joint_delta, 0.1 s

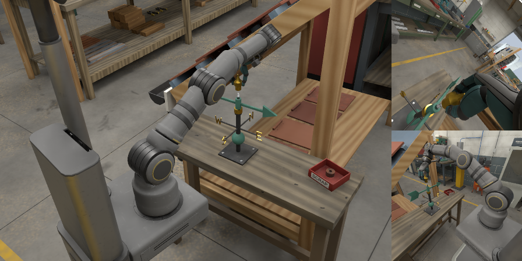R joints 2 50 14 39 26 97 -96, 548 130 1067, 0 0 -100, -27 96 0, 22, tips 11 21 104, 17 56 106, 3 55 105. Torso joints 550. Base. Camera -363 -721 1758, 51 63 -58, 74 -67 -6

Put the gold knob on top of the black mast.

R500499500501500500501485t502524492i499482494m500493497 B500500500
